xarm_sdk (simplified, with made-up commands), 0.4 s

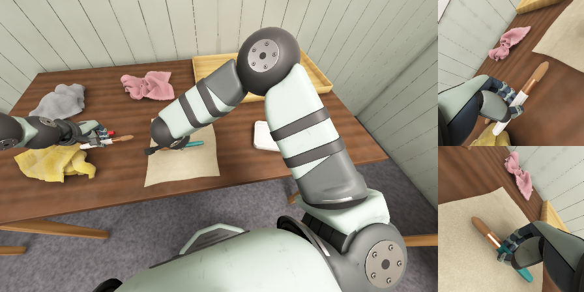R 485 14 15, 0 1 -100, 99 -12 0, 12, tips 12 23 105, 19 47 105, 3 48 105, -11 48 102. L 531 256 74, 0 0 -100, -99 16 0, 12, tips 13 -26 104, 18 -51 105, 4 -50 105, -10 -48 102. Base. Head -18 57. Camera 121 -19 522, 52 -17 -84, -30 -95 0
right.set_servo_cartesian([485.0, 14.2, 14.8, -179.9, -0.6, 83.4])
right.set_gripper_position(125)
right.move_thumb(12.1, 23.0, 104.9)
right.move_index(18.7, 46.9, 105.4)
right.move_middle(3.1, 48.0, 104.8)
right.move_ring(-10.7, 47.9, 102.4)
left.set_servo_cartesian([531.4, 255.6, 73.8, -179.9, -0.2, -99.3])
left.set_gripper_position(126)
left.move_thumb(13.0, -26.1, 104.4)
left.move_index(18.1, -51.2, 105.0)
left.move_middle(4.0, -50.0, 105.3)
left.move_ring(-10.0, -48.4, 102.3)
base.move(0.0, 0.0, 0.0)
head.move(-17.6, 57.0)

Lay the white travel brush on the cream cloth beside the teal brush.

right.set_servo_cartesian([485.6, 14.2, 16.2, -179.9, -0.6, 83.4])
right.set_gripper_position(106)
right.move_thumb(12.1, 22.0, 104.9)
right.move_index(19.3, 47.1, 105.5)
right.move_middle(3.1, 49.0, 104.8)
right.move_ring(-10.8, 48.0, 101.5)
left.set_servo_cartesian([531.3, 255.7, 74.0, -179.9, -0.2, -99.3])
left.set_gripper_position(0)
left.move_thumb(12.0, -40.4, 99.9)
left.move_index(17.6, -43.4, 102.3)
left.move_middle(3.3, -45.4, 103.0)
left.move_ring(-9.7, -45.6, 101.3)
